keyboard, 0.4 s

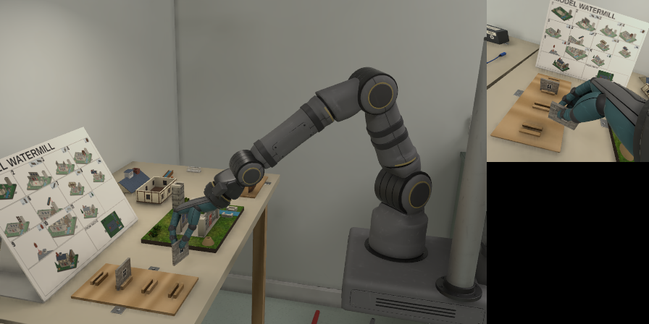R -132 472 917, -23 87 -44, -89 0 46, 2, tips 12 34 105, 20 48 106, 5 48 106. Base. Camera 566, 0 30 95, 100 -1 0

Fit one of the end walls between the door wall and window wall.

> d4 r15 w64 i1 e16 l1 x2
